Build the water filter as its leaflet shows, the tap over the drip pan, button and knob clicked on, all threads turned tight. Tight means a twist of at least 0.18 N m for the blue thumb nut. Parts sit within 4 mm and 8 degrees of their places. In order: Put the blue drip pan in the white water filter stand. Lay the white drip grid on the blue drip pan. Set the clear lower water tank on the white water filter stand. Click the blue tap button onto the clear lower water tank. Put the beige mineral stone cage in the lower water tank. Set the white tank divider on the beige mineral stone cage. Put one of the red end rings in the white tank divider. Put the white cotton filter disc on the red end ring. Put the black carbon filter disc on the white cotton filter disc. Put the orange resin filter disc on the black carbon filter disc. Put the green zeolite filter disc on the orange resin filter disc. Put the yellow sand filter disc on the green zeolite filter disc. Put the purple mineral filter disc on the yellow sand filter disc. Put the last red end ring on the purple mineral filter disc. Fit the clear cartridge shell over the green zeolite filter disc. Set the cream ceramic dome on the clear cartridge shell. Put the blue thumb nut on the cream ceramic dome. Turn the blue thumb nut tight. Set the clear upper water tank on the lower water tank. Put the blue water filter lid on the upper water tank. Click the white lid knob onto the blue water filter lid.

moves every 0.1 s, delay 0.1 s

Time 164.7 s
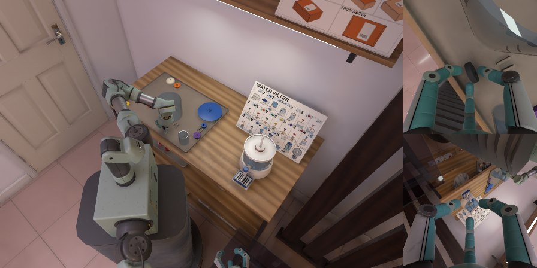C554 R523745293491564576493424564040t500472647i524514647m476514647e476730207 L441810482481597517566500575035t500525646i522487646m478487646e386729479

Lt500497500i497501500m503502500
Lt500496500i496502500
Lt500496500m503502500
Lt500496500i496502500m504502500
Lt500496500i496502500m504502500
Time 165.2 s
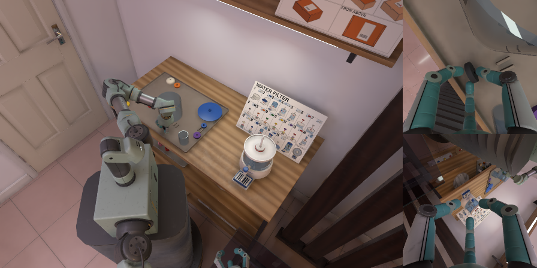C554 R523745293491564576493424564040t500472647i524514647m476514647e476730207 L441810482481597517566500575027t500521646i519489646m481489646e386729479

Lt500496500i496502500m504502500
Lt500496500i496502500m504502500
Lt500496500i496502500m504502500
Lt500496500i496502500m504502500
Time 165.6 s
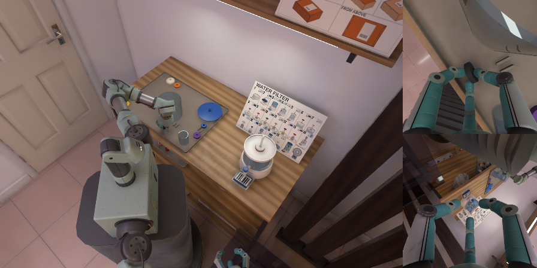C554 R523745293491564576493424564040t500472647i524514647m476514647e476730207 L441810482481597517566500575018t500517646i514491646m486491646e386729479

Lt500501500i496503500m504503500
Li500501500m504503500
Li501500500m504504500
Lm505503500
